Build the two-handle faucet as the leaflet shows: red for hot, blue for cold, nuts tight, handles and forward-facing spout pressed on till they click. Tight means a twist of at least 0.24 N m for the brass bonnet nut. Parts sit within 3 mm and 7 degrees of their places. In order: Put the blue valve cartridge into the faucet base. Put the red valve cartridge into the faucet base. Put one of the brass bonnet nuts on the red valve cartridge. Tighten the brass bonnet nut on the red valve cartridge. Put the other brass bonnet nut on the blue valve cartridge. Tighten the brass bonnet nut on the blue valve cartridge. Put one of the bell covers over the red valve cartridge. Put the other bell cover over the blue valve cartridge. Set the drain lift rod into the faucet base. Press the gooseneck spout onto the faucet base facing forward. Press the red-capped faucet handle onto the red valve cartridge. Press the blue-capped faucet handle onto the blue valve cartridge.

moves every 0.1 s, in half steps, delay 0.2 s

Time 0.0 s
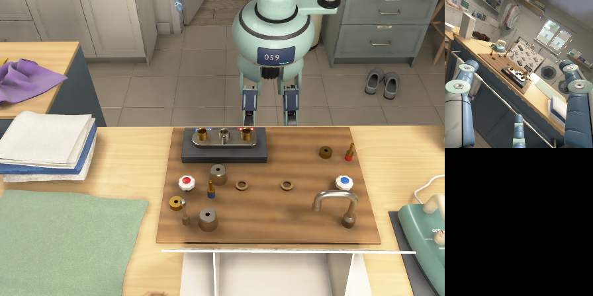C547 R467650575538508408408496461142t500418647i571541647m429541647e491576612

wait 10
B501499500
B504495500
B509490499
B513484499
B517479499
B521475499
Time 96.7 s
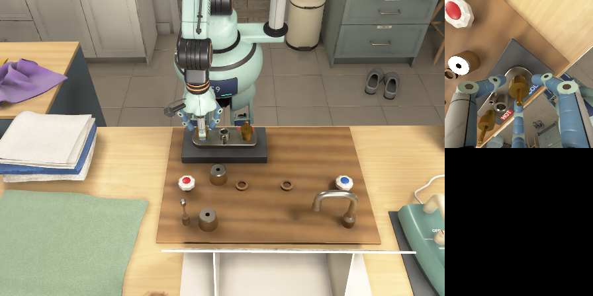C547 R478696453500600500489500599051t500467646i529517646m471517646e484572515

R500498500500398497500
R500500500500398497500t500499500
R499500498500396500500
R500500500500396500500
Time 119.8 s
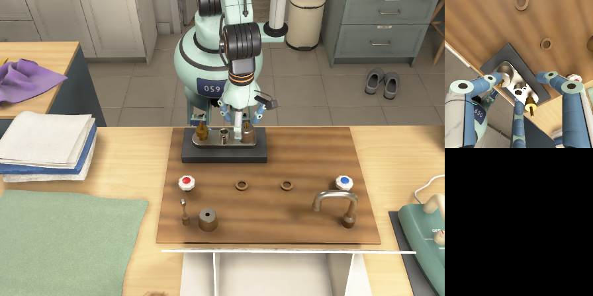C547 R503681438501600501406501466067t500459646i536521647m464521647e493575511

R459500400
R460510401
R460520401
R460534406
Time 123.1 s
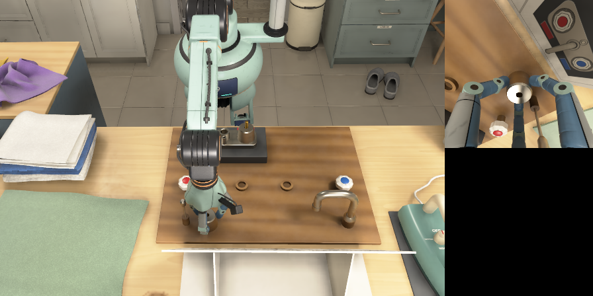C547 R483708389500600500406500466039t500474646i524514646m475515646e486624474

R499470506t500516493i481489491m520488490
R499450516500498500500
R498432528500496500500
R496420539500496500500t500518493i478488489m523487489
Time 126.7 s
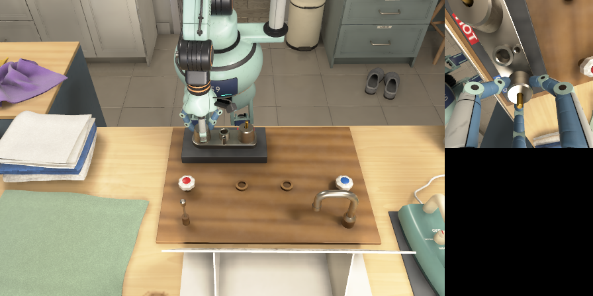C547 R479697454500600501418500443038t500475646i524514646m475515646e484573514

hold
Rt500510496i486493494m515492494
R500500500t500501500i499500500m501500500
Rt500498500i502501500m498501500
R500496500t500496500i503502500m497502500
R500478500t500488500i508505500m492505500
R499456498i509505500m492505500
R499440491i506503500m496502500
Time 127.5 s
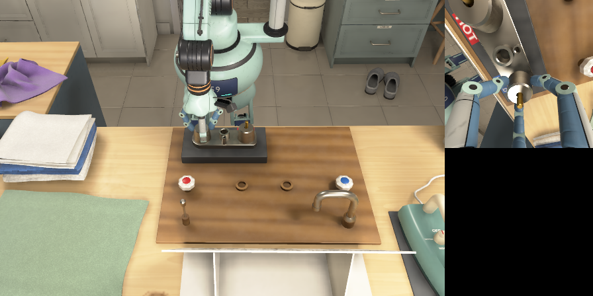C547 R479695454500600501418500443049t500469646i528517646m471517646e485572516

R497434478
R492450444
R488472410
R484486391
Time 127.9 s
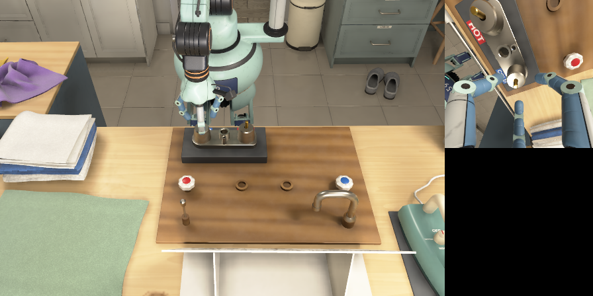C547 R478682448500600500418500443062t500462646i534520646m467520646e485570519

R484492387
R483498389
R483502389
R483504389
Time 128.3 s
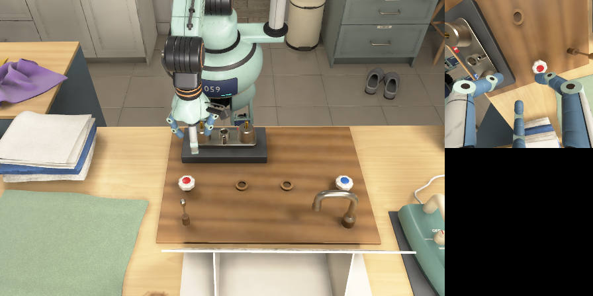C547 R474680422500600502418501443061t500462646i534520646m467520646e483582502

R483506389
R485506396
R488508406
R490508426496500501500
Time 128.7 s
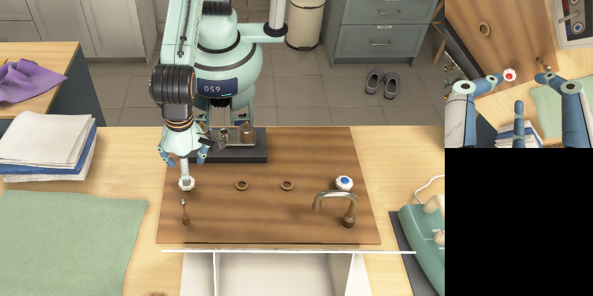C547 R471680401500600502418501443061t500462646i534520646m467520646e480602485

R491508450
R494504475
hold
hold
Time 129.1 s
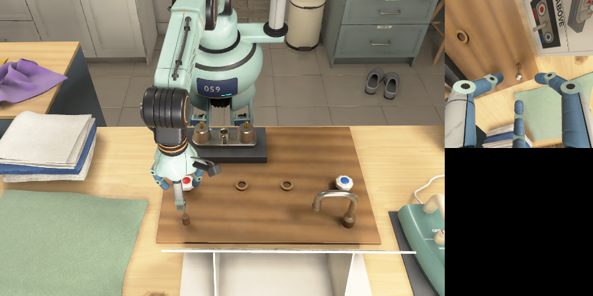C547 R469682390500600500418500443061t500462646i534520646m467520646e479619476

hold
R501516502t500505500i496498500m504497500
R503532505
R503536505t500505500i496498500m504498500
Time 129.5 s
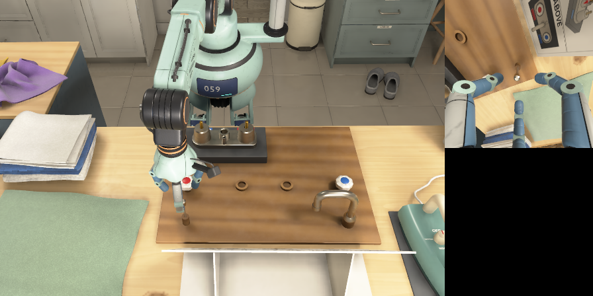C547 R469683390500600500418499443060t500463646i533519646m467519646e479619476

R502534503t500504500i497498500m504498500
R501532502t500500501i499499500m500500501
R500528500t500505498i493496498m507496498
R500516500t500501500i498499501m501499500
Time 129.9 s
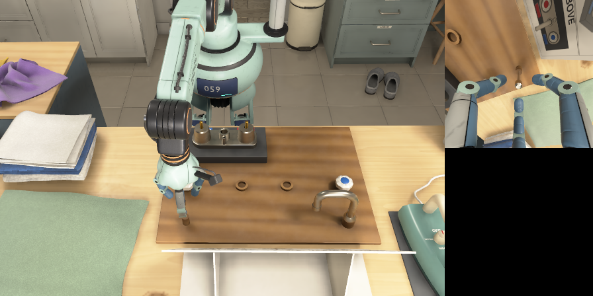C547 R469691390499600500418500443050t500468647i529517646m472516647e479618476

Rt500508498i493496498m509495497
Rt500499501i501500501m498501501
hold
Rt500503501i498499501m501499501
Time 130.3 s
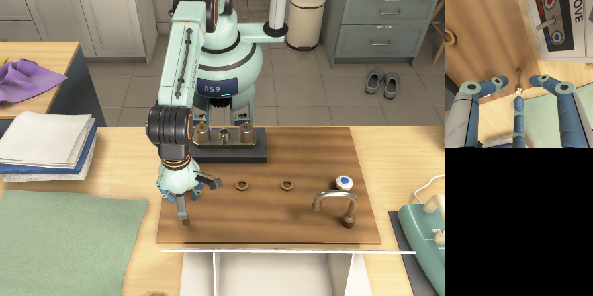C547 R469693390500600500418499443038t500473646i524514645m477513645e479619476

Rt500504500
Rt500505500m504498500
Rt500505500i496498500m504498500
Rt500505500i497498500m504498500
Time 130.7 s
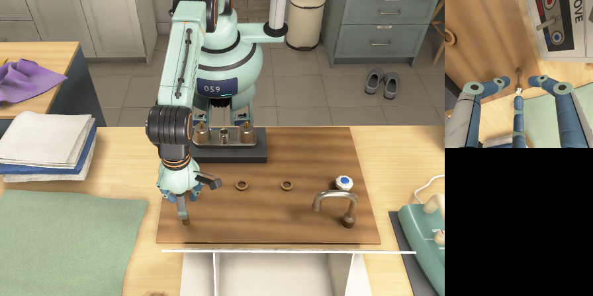C547 R469693390500600500418499443035t500476647i522513646m478513646e479619476

Rt500505500i497498500m504498500
Rt500505500i496498500m504498500
Rt500505500i496498500m504498500
Rt500505500i496498500m504498500
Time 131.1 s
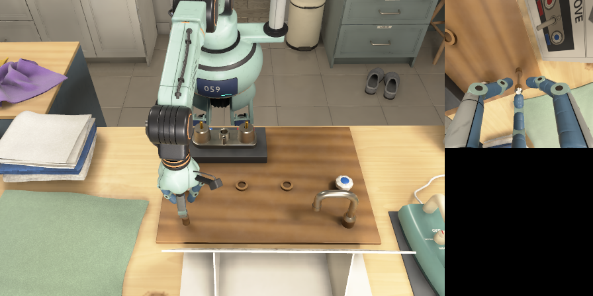C547 R469693390500600500418499443025t500481647i519511646m482511646e479619476

Rt500505500i496498500m504498500
Rt500505500i496498500m504498500
Rt500505500i496497500m504497500
Rt500505500i496497500m504497500
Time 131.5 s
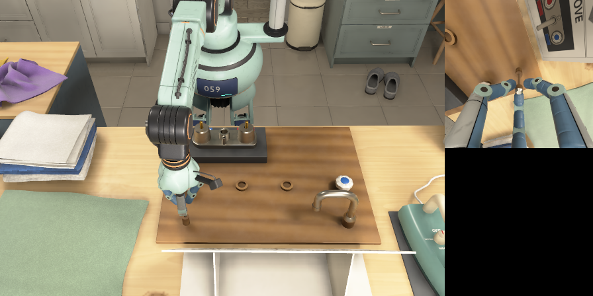C547 R469693390500600500418499443013t500488647i514508646m487508647e479619476

Rt500501500i499499500m501499500
Rt500508495i490494494m510494494
Rt500516490i480489486m520489486
R500498500t500521487i475485481m526485481
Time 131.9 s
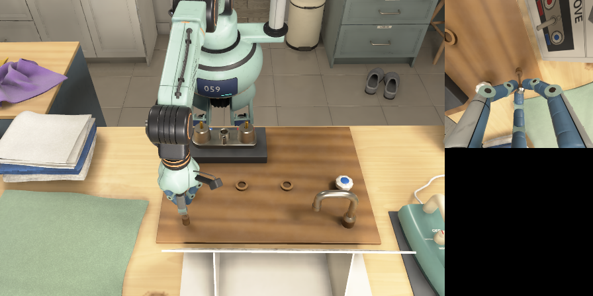C547 R469692390500600500418499443010t500490647i513507647m488507647e479619476

R500482500t500519488
R500464500i476486483m524486482
R503456508
R508452519
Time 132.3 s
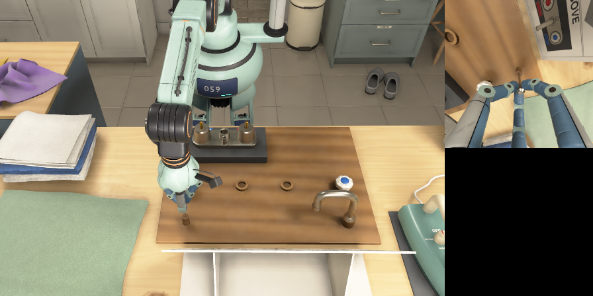C547 R469689391500600500418499443007t500491646i512507646m489506646e479618477

R518446543502500499500
R527446566
R535456585
R541468596
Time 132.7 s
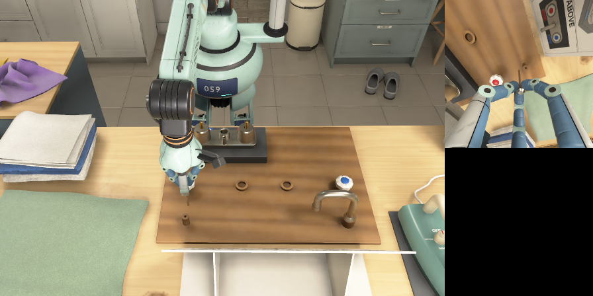C547 R473678399500600500418500443007t500491646i512507646m489506646e481602485

R543480602
R543488602
R543494602
R541498600
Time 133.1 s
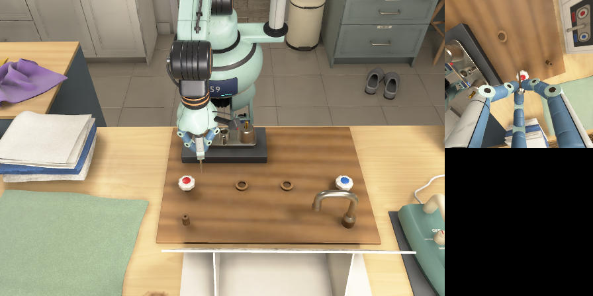C547 R482673421500600499418500443007t500491646i512507646m489506646e486581503

R541500596
R535500585
R526500565
R518498543
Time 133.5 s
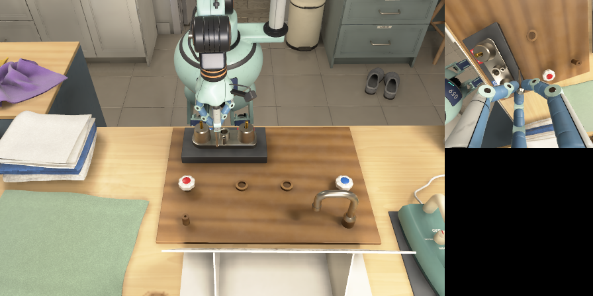C547 R491673441500600500418500443007t500491646i512507646m489506646e489571518

R511500522
hold
R500500500502500499500i475487483m524486482
hold
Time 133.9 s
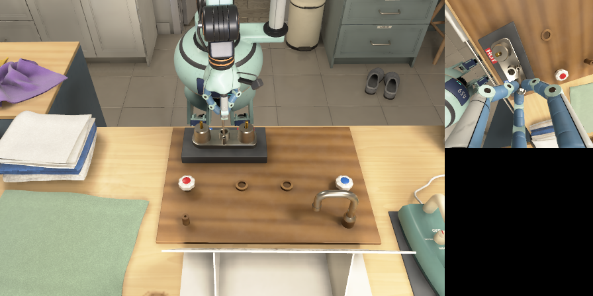C547 R494673447500600500418500443007t500491646i512507646m489506646e489568523

R500502500
R501510504498500501500
R502516506495500503500
R502516506
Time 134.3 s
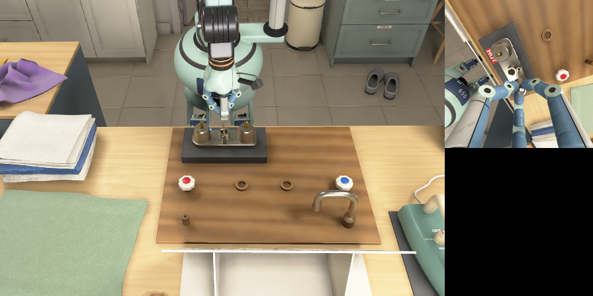C547 R494674448500600500418500443007t500491646i511507646m489506646e489568523

R501514502
R500518500
R500522500
R500524500
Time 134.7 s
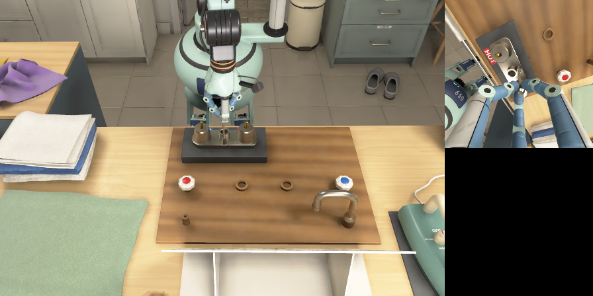C547 R494678448499600498418498443007t500491646i511507646m489506646e489569522

R500524500
R500516500
hold
hold
